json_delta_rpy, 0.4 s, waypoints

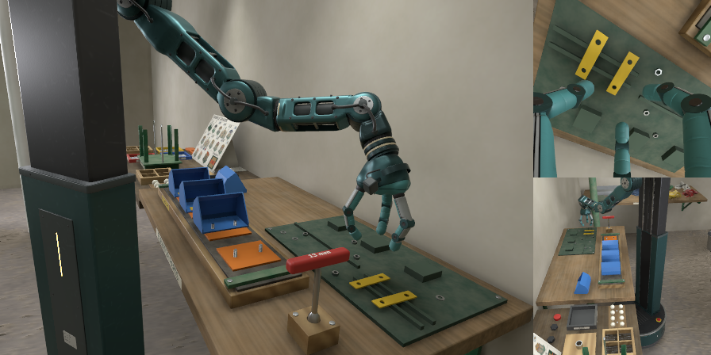R 113 -583 970, 0 0 -100, 56 83 0, 63, tips 0 -46 153, 31 18 152, -32 18 153. Base. Camera -544 -682 1242, 85 45 -26, 48 -88 4

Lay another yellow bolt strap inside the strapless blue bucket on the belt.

{"arm": {"position": {"x": -0.1, "y": -0.2, "z": -38.1}, "grip": 0.22, "thumb": {"thumb_x": 0.0, "thumb_y": 16.0, "thumb_z": -3.0}, "index": {"index_x": -16.2, "index_y": -9.7, "index_z": -5.5}, "middle": {"middle_x": 16.9, "middle_y": -9.8, "middle_z": -5.5}}, "base": {"forward": -0.2, "left": 0.0, "turn_left": -0.1}}
